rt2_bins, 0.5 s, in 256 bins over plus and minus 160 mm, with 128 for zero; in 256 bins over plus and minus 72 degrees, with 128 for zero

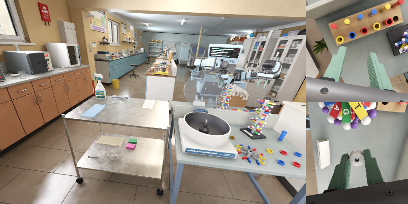R 474 -79 295, -2 7 -100, 94 33 1, 23. L 536 248 334, 21 -13 -97, -52 -85 0, 36. Base. Camera 1801 -595 618, -91 -10 -40, -14 99 6

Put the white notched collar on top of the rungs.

0 78 183 171 121 127 78 255 128 128 128 128 128 128 171 128 128 128
